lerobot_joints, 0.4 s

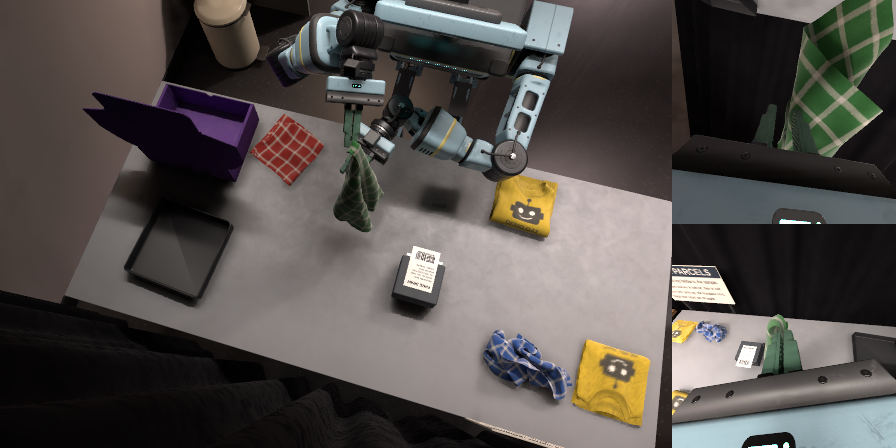R joints 143 21 -48 86 -125 101 30, 610 -128 1285, 85 15 -50, 26 -95 15, 3. L joints 116 1 -79 105 0 -82 78, 573 -146 1039, 93 -36 -6, 36 93 -3, 22. Torso joints 295. Base. Camera 1033 4 2142, -28 -12 -95, -28 96 -4
{"right_j1.pos": 143.3, "right_j2.pos": 21.1, "right_j3.pos": -47.8, "right_j4.pos": 85.9, "right_j5.pos": -124.9, "right_j6.pos": 100.7, "right_j7.pos": 30.2, "right_grip.pos": 2, "left_j1.pos": 115.8, "left_j2.pos": 1.2, "left_j3.pos": -78.9, "left_j4.pos": 104.7, "left_j5.pos": -0.1, "left_j6.pos": -81.9, "left_j7.pos": 78.2, "left_grip.pos": 20, "t1.pos": 295.3, "forward.pos": 0.0, "left.pos": 0.0, "turn_left.pos": 0.0}

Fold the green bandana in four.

{"right_j1.pos": 143.3, "right_j2.pos": 21.1, "right_j3.pos": -47.8, "right_j4.pos": 85.9, "right_j5.pos": -124.9, "right_j6.pos": 100.7, "right_j7.pos": 30.2, "right_grip.pos": 5, "left_j1.pos": 115.5, "left_j2.pos": 1.0, "left_j3.pos": -79.3, "left_j4.pos": 104.7, "left_j5.pos": -0.9, "left_j6.pos": -81.8, "left_j7.pos": 78.4, "left_grip.pos": 20, "t1.pos": 295.3, "forward.pos": 0.0, "left.pos": 0.0, "turn_left.pos": 0.0}
